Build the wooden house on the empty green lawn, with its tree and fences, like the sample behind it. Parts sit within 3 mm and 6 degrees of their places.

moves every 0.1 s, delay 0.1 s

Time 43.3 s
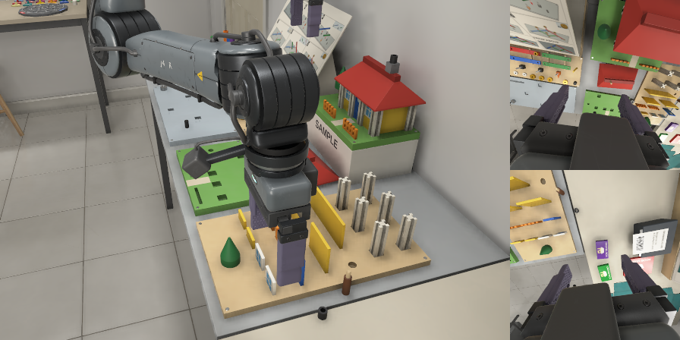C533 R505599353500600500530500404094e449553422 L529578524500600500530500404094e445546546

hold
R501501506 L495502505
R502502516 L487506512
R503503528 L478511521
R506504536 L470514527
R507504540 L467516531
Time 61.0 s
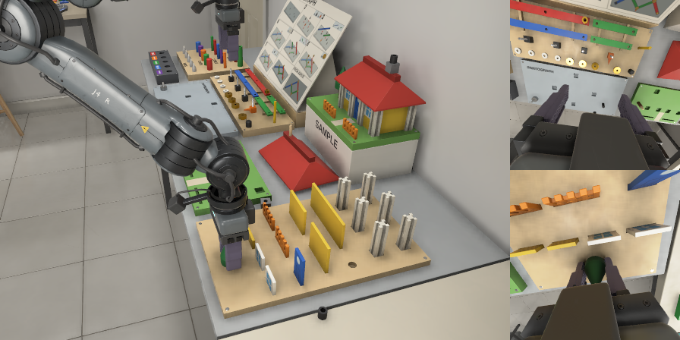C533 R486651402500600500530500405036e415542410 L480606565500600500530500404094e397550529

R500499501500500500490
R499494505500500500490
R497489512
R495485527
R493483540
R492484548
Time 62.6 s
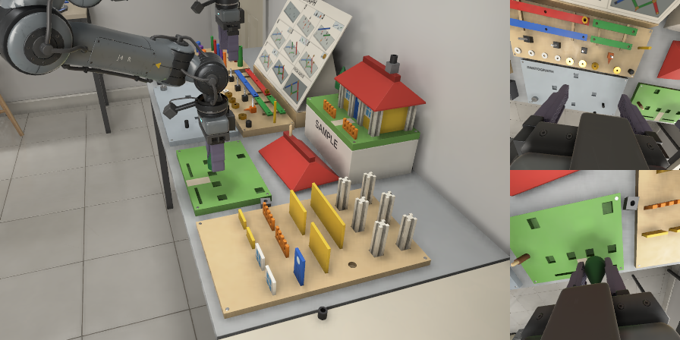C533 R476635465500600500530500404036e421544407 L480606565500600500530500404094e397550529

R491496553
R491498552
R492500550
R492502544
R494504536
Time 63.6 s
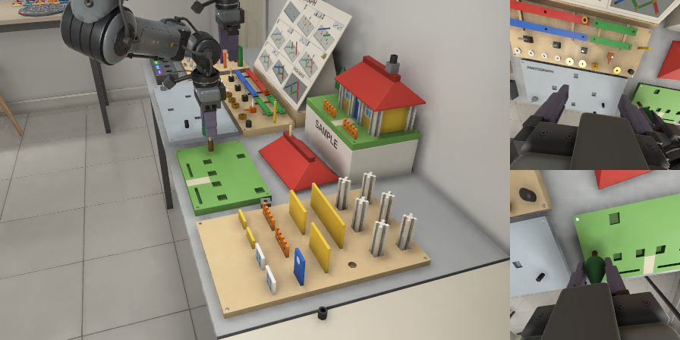C533 R469637504500600500530500404036e436550433 L480606565500600500530500404094e397550529

R500502499
hold
hold
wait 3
R500501500
R500502500
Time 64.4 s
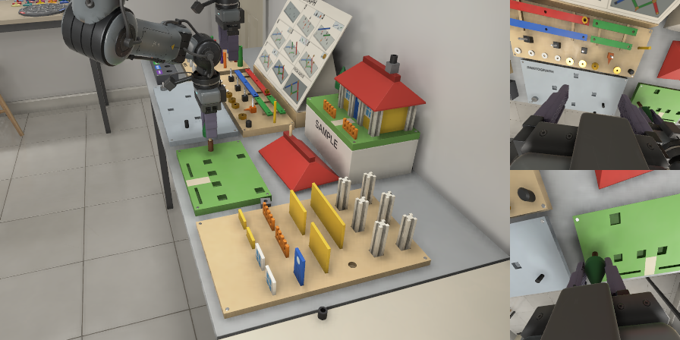C533 R469638504500600500530500404036e436550432 L480606565500600500530500404094e397550529

R500503500
R500504500
R500504500
R500504500
R500504500
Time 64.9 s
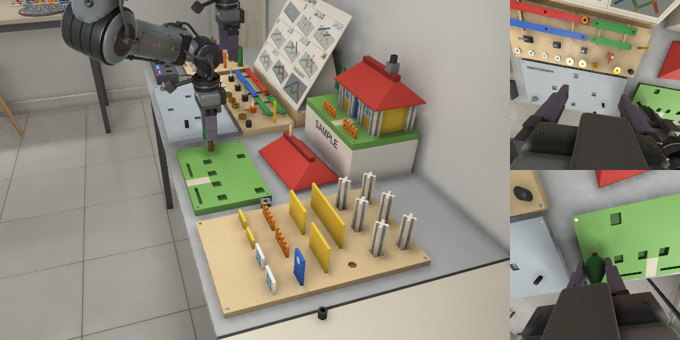C533 R469640504500600500530500404036e436550433 L480606565500600500530500404094e397550529

R500504500
R500504500e503501499
R500504501e505501498
R501504500e503501498
hold
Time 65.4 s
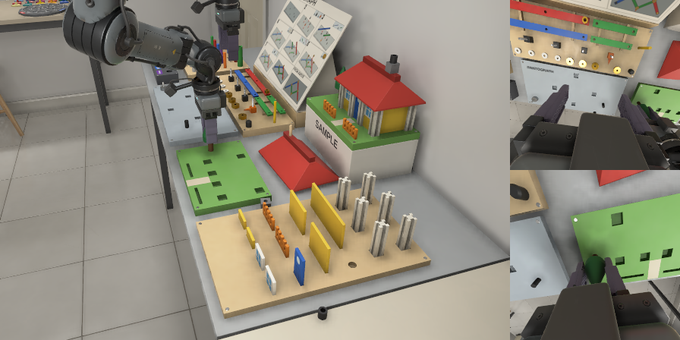C533 R469642504500600500530500404036e436550433 L480606565500600500530500404094e397550529

hold
hold
R500501499500501500513
hold
hold
hold
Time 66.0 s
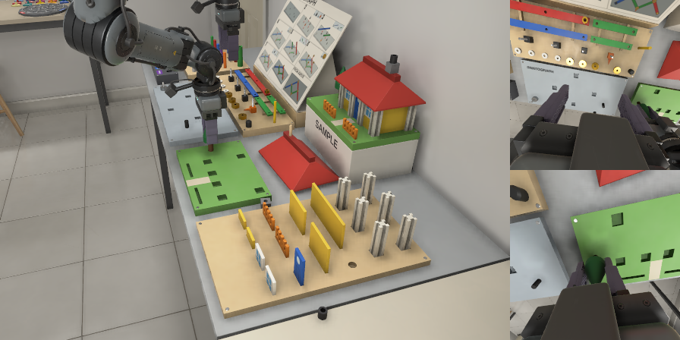C533 R469643504500600500529500404036e436550433 L480606565500600500530500404094e397550529

hold
hold
R500495501
R500488501
R501476500
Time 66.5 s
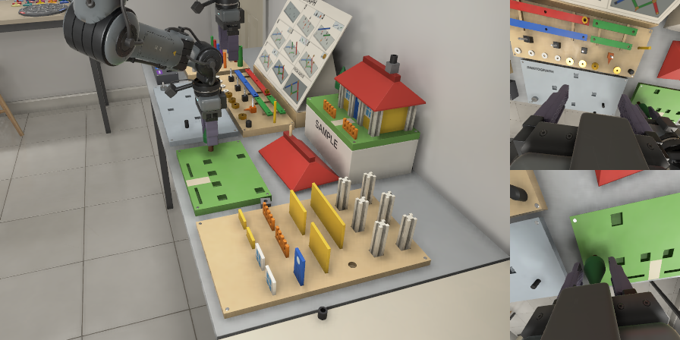C533 R469643504500600500529500404049e437550433 L480606565500600500530500404094e397550529

R501462499499499500500
R505456493500494500488
R512459482500485500500
R518471468499476500500
R524488459499469500500
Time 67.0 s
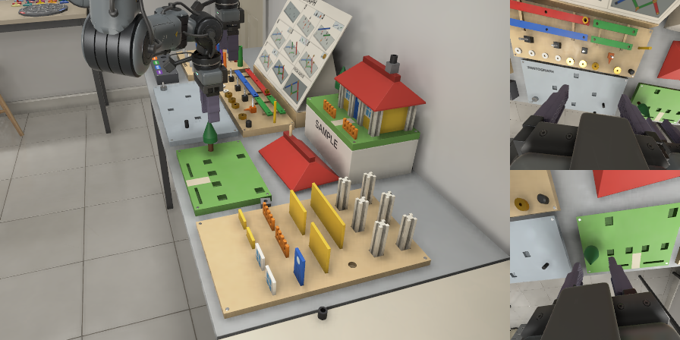C533 R471623501500600501539500408049e448553421 L480606565500600500530500404094e397550529

R526501456500465500500
R526509456500465500500
R527515457500466500500
R527519458500466500500
R525521459500467499500
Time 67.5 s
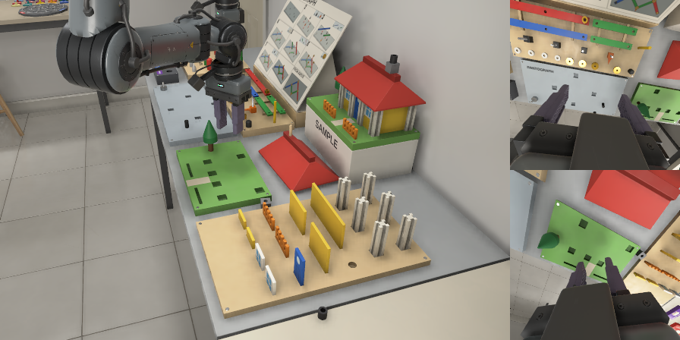C533 R485623478500600500586500449037e443551403 L480606565500600500530500404094e397550529

R525523460500468499500
R525526460500469500500
R523528463500471500500
R520527468500474499500
R517525475500480499500
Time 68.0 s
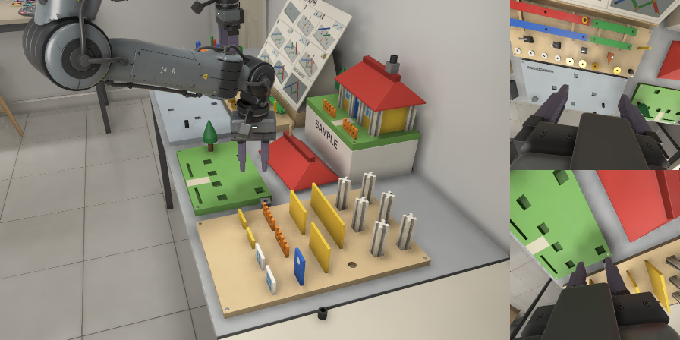C533 R499637456499600500600501507037e434549402 L480606565500600500530500404094e397550529

R511521483500487500500
R505515491500493500500
R502510496500497500500
R501506499
R501504500
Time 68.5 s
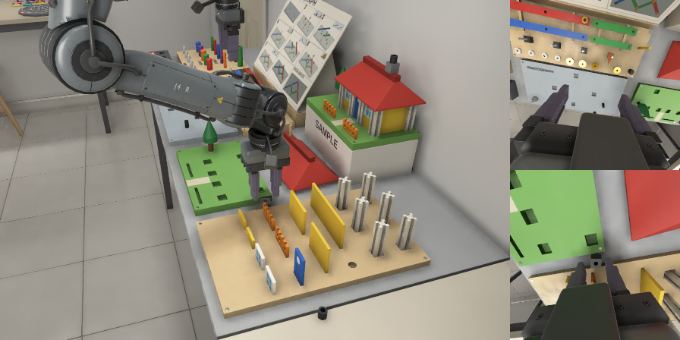C533 R504647447500600500596500529037e439550401 L480606565500600500530500404094e397550529

hold
hold
R500500500
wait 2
R500510500500502500500
R501519500500504499500e505503508
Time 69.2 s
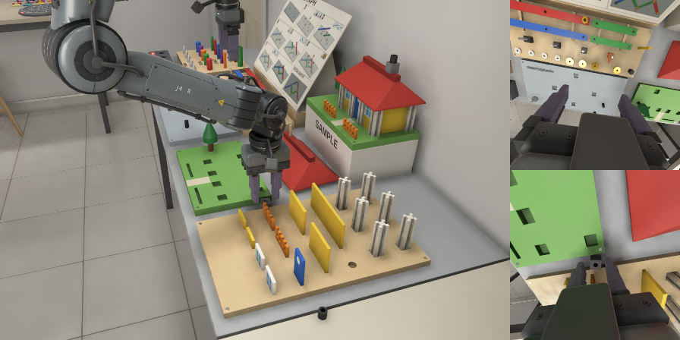C533 R504649447500600500596500529037e440550402 L480606565500600500530500404094e397550529

R501516500
R499508500500501500500
R500502500
hold
R500500500500500500463
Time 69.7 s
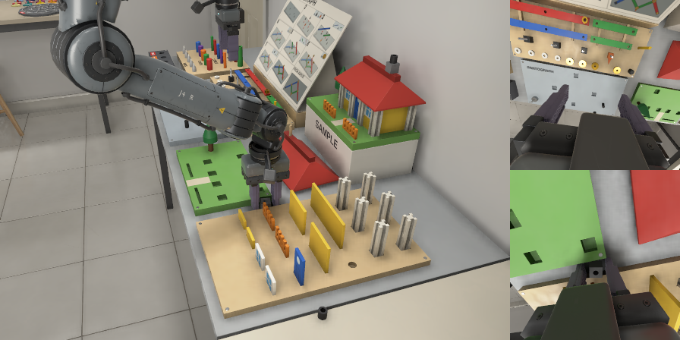C533 R504655447500600500597500526037e441551404 L480606565500600500530500404094e397550529

hold
hold
R500500500
hold
hold
hold
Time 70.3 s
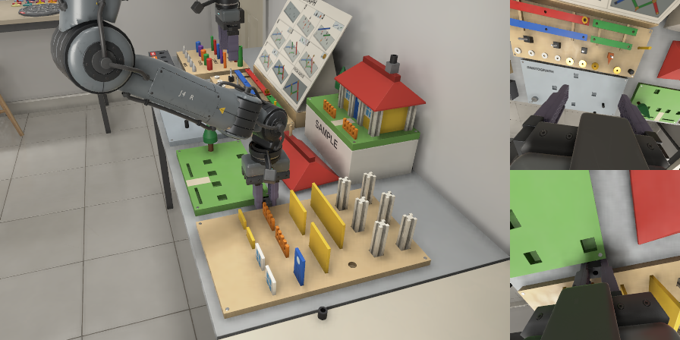C533 R504655447500600500597500526021e441551404 L480606565500600500530500404094e397550529

hold
R500499500
R500492500
R500484502
R503474510500499500500
R506467520
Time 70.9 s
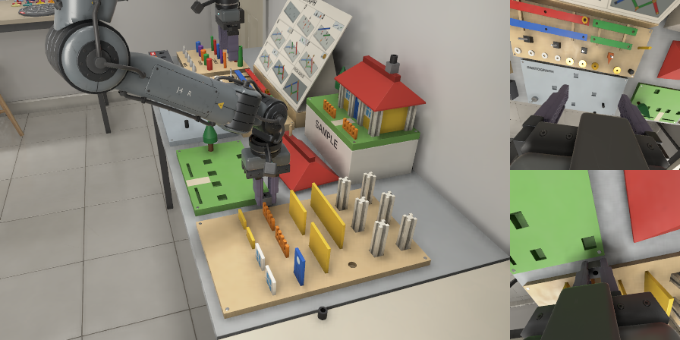C533 R504650448500600500597500526021e440550403 L480606565500600500530500404094e397550529

R510467531500498500500
R513471539500497500500
R514475543500496500500
R515479544500496500500
R515482545500497501500
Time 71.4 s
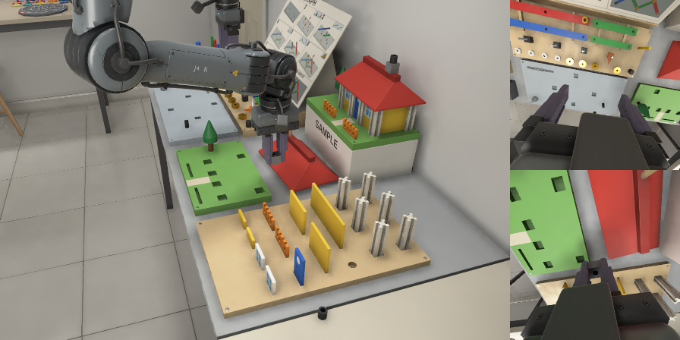C533 R510634467501600500595499531021e445552407 L480606565500600500530500404094e397550529

R515484546500497501500
R515486547500496500500
R514489545500496500500
R512494539501497500500
R510498531501498500500
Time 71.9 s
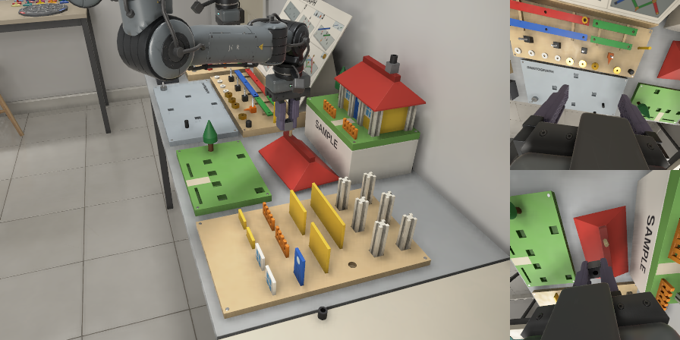C533 R519626492500600500593500537021e460554423 L480606565500600500530500404094e397550529

R507502520500498500500
R504504511
R501505504
R500504501
R500503500
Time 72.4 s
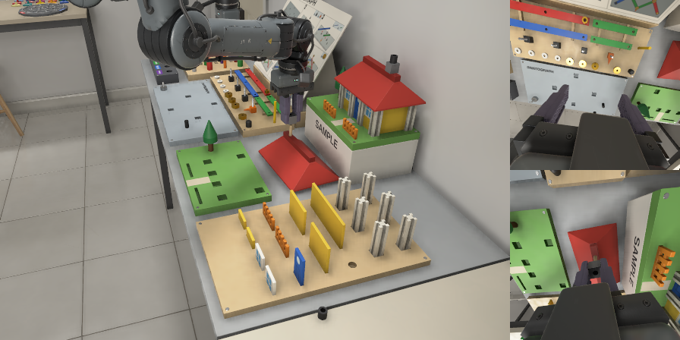C533 R521628500500600500592500539021e466553431 L480606565500600500530500404094e397550529

hold
R500501500
hold
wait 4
R500502500501501500500
R500503500
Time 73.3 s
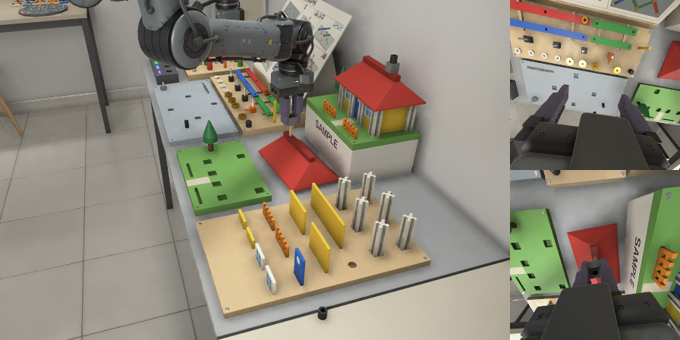C533 R521628500500600500592500539021e467553431 L480606565500600500530500404094e397550529

R500504500
R500505500
R500505500
R500505500
R500505500
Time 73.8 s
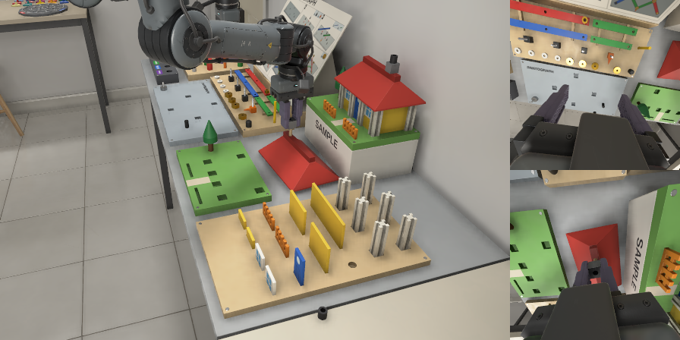C533 R521631500500600501592500538021e467552431 L480606565500600500530500404094e397550529

R500505500
R500505500
R500505500
R500505500
R500505500
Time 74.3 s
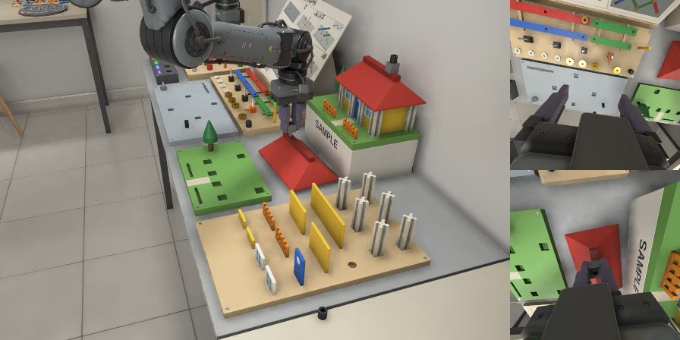C533 R521634500500600501592500538021e467552432 L480606565500600500530500404094e397550529

R500505500
R500505500
R500505500
R501504500
hold
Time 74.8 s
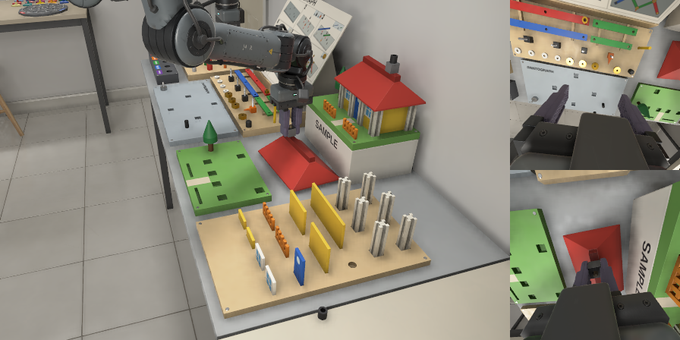C533 R521637500500600501592500538021e468552432 L480606565500600500530500404094e397550529

hold
hold
R499500500500500500515
hold
hold
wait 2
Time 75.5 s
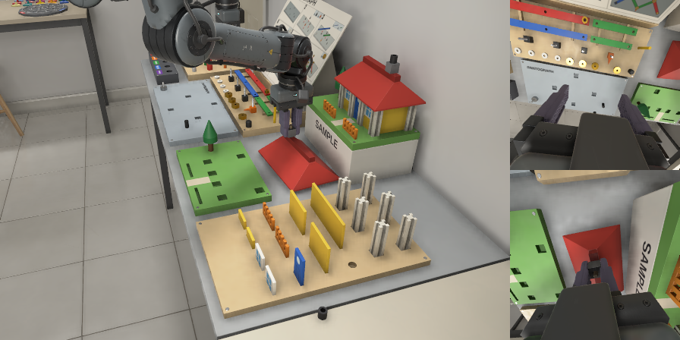C533 R521637500500600501592500538026e468552433 L480606565500600500530500404094e397550529

hold
R500496500
R500489500
R501479496500500500492
R501468488
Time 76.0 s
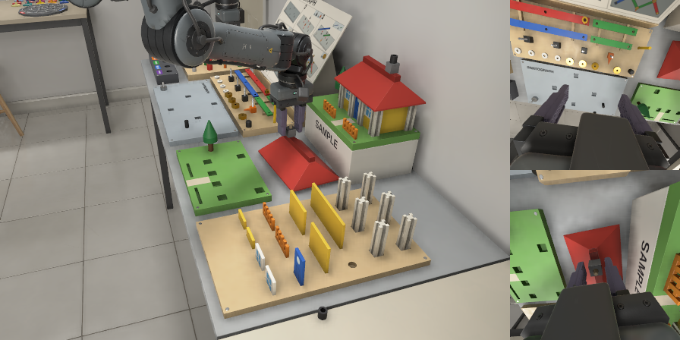C533 R521635500500600501592500538036e467552432 L480606565500600500530500404094e397550529

R501468476
R501477462500501500500
R501487451
R502493448499501500500
R502496448499501500500
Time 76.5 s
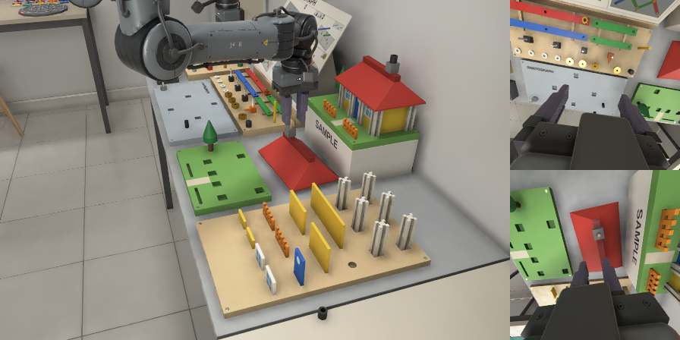C533 R522621484500600501593499537028e458554421 L480606565500600500530500404094e397550529

R503497448
R502498448500502500500
R502500448
R502502448
R502503449499501500500
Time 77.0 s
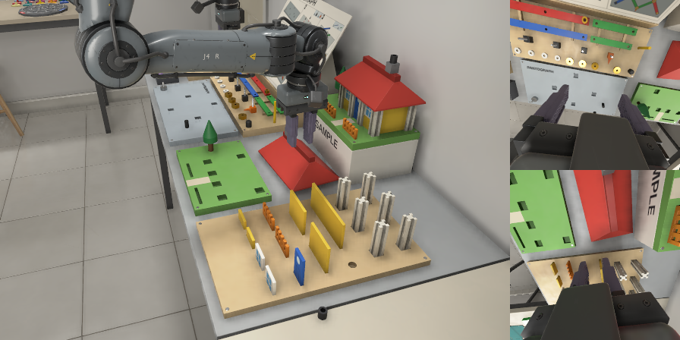C533 R523619455500600501594499535028e444553414 L480606565500600500530500404094e397550529

R502503449
R503504448499501500500
R502505449
R503506449500501500500
R503508449500502500500e502500512
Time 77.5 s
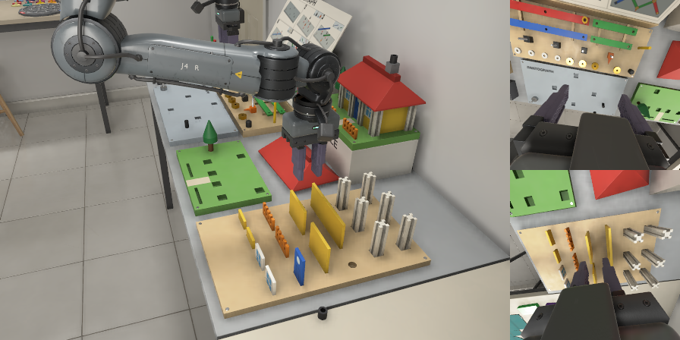C533 R524622427500600500594500534028e437551417 L480606565500600500530500404094e397550529

R502509450
R502511450499501500500
R503512449499501500500
R503514449
R502518451500501500500
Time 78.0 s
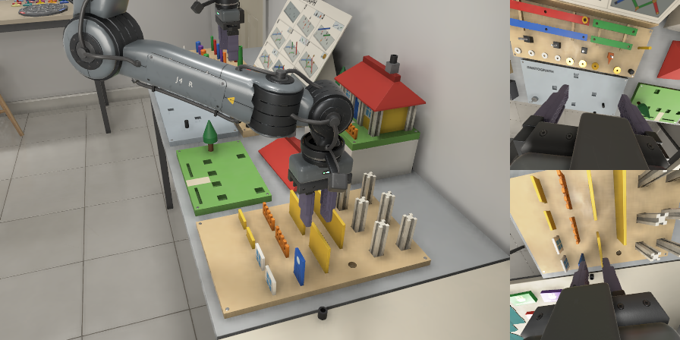C533 R526627399500600500595500531028e442552420 L480606565500600500530500404094e397550529

R502522454
R502526458499501500500
R501529467
R501529479
R501525489e510499489
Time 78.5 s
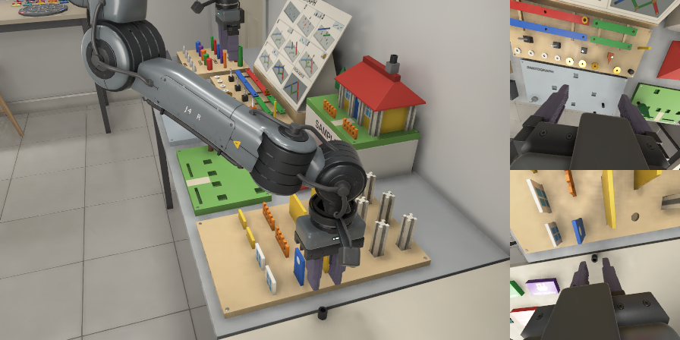C533 R527640375500600500595500530028e452553408 L480606565500600500530500404094e397550529

R500517496e506500495
R499511500
R500507500
R500504500
hold
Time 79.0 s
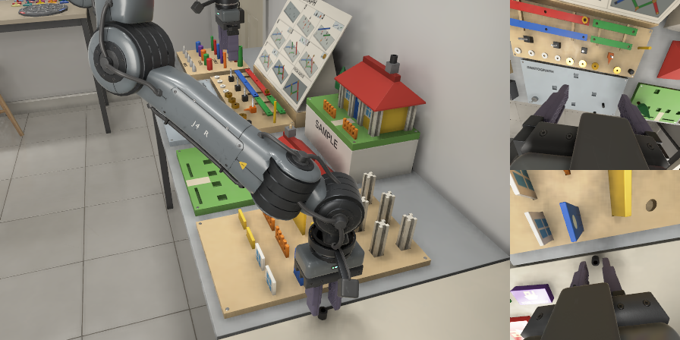C533 R527649372500600500595500530028e455552404 L480606565500600500530500404094e397550529

R500501500
hold
hold
hold
R500508500500501499500
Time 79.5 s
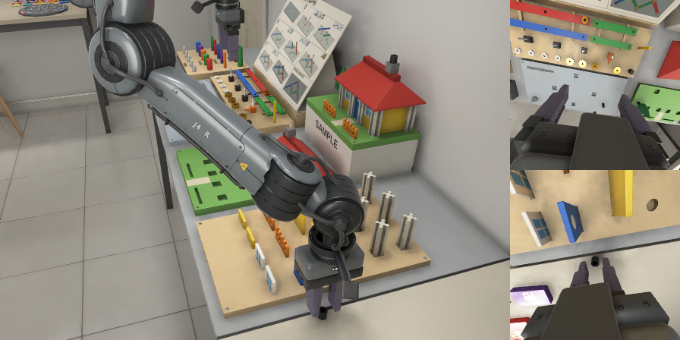C533 R527650372500600500595500530028e455552404 L480606565500600500530500404094e397550529

R500515500
R500512501
R501505501
R500502500
hold
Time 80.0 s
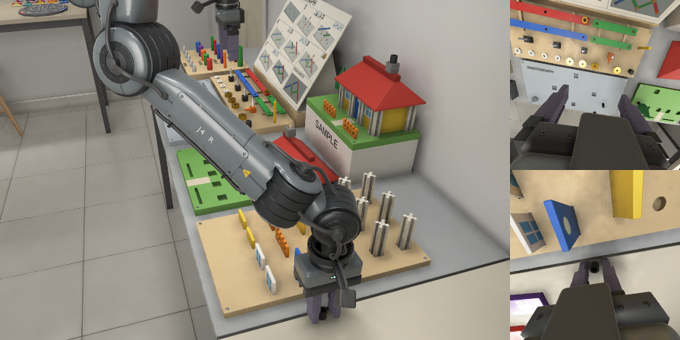C533 R527655373501600500596499529028e457552403 L480606565500600500530500404094e397550529

hold
R500500500500500500472
hold
hold
hold
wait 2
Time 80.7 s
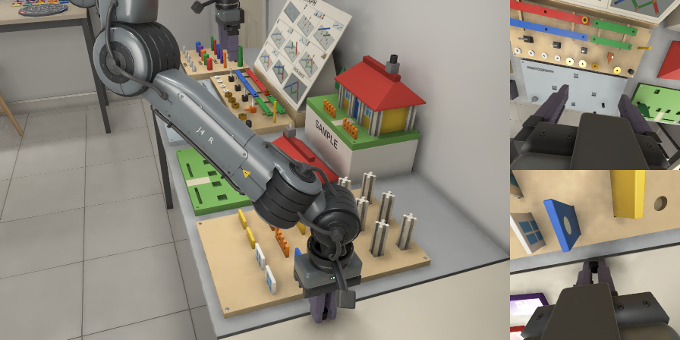C533 R527655373501600500596499529015e457552403 L480606565500600500530500404094e397550529

R500499500
R500491500
R500482501
R500469504
R500458511
R498459524500499501500
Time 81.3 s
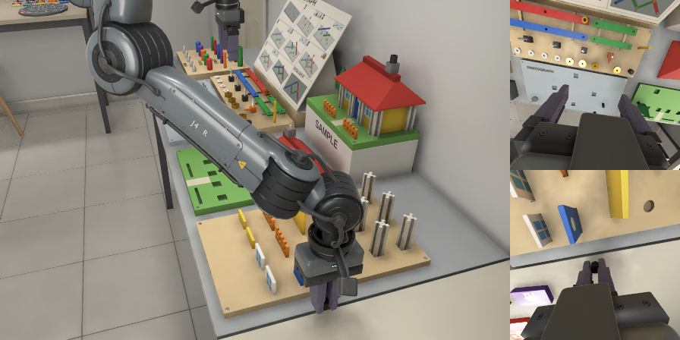C533 R527647373501600500596499529014e453552405 L480606565500600500530500404094e397550529

R498466537
R498473547
R498479550501499500500
R497484552
R498487554500499500500
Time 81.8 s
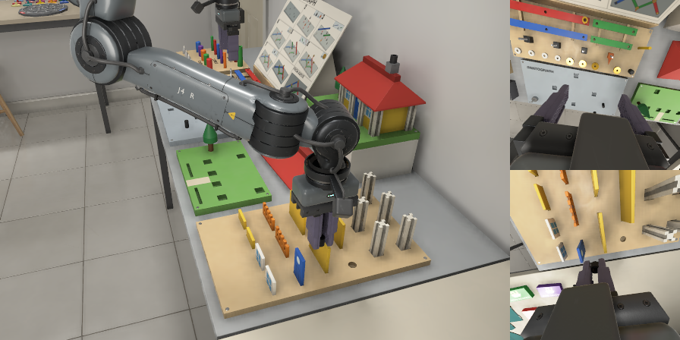C533 R526629393501600500595500531014e443553418 L480606565500600500530500404094e397550529

R498489554500498500500
R498491554
R498493554
R498494554501499500500
R498495554
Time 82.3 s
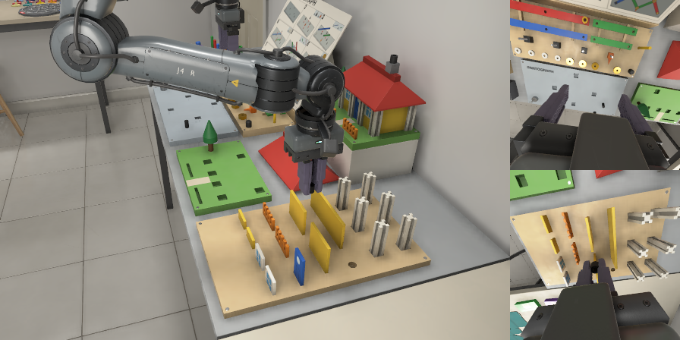C533 R525623423501600499595500532014e437551416 L480606565500600500530500404094e397550529

R498496554500499501500
R498497554500498501500
R498498554
R498500554501499500500
R498501554
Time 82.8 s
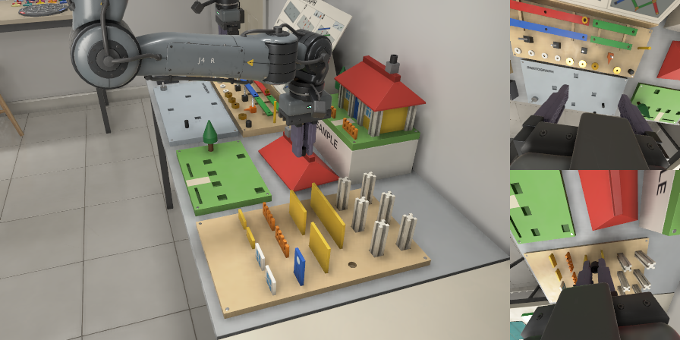C533 R523621453500600500594500535014e444552413 L480606565500600500530500404094e397550529

R498501554500499500500
R498502554500498500500
R498504554
R498506552501499500500
R498507545
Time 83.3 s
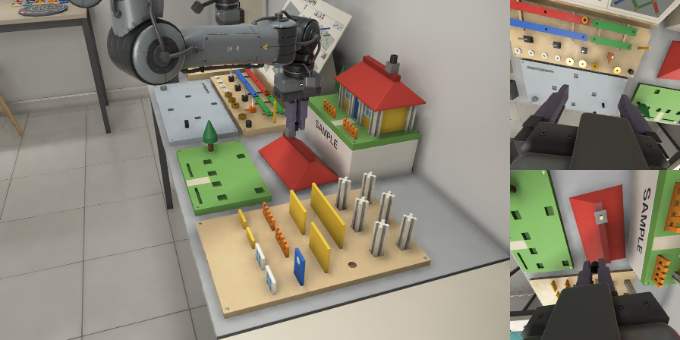C533 R522622483500600499593500537014e459554420 L480606565500600500530500404094e397550529

R498508536e513497523
R499509523e507498517
R499509512
R500507503
R500504501
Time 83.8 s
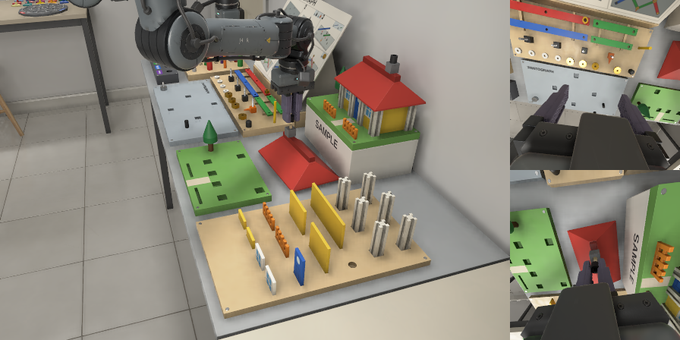C533 R521627499500600500593500538014e466553431 L480606565500600500530500404094e397550529

R500503500500499500500
hold
hold
hold
R500501500
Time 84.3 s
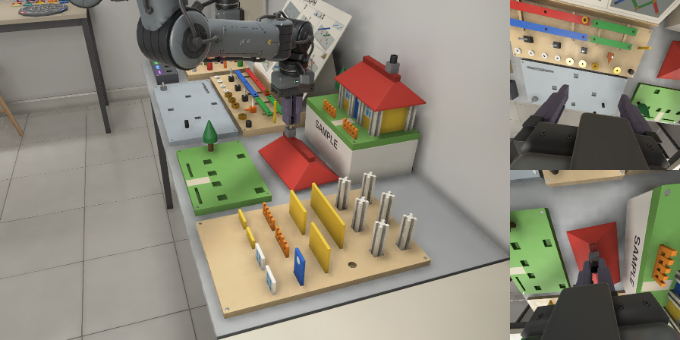C533 R522628500500600500592500538014e466553431 L480606565500600500530500404094e397550529

hold
R500500500
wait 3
R500501501
R500502501
R500503501
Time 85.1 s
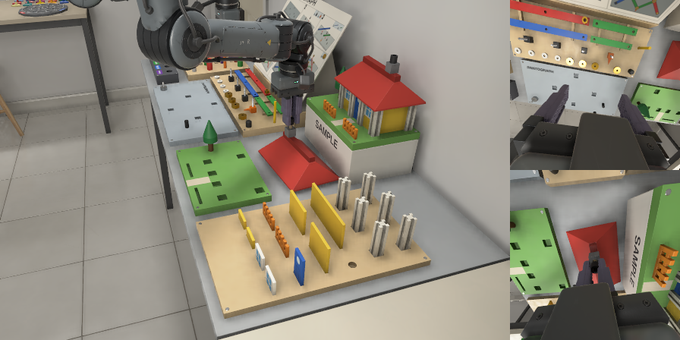C533 R521629500500600500592500538014e466553431 L480606565500600500530500404094e397550529

R500505500
R500506500
R500505500
hold
R500501500
